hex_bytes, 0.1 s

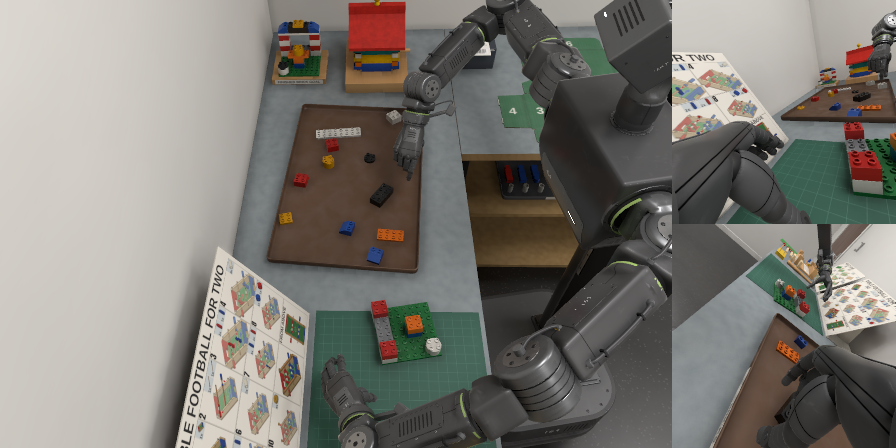R 144 1014 947, -1 100 0, -32 -1 -95, 33, tips 13 8 104, 13 70 106, 5 36 62, -8 34 55, -18 32 50. L -9 1027 409, 20 81 55, 66 30 -69, 81, tips 13 10 103, 18 -89 104, 3 -90 105, -11 -90 102, -24 -88 86. Base. Camera 1093, -4 79 61, 100 5 0

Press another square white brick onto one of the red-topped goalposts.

7E26EB82D80D815736975800800800800800800800800800800800800800800800800800800800800800000800800800800800800800800800800800800800800800800800800
